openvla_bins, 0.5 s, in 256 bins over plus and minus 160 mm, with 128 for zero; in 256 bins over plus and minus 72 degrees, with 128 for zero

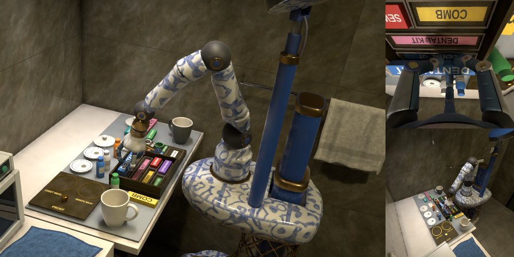R -245 135 1560, -30 78 54, -71 20 -68, 30, tips 0 -22 145, 18 7 144, -24 14 147. Base. Camera 1798, 11 -87 -48

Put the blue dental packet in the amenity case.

128 141 133 129 128 129 27 128 128 128 128 128 128 128 127 128 128 128 128
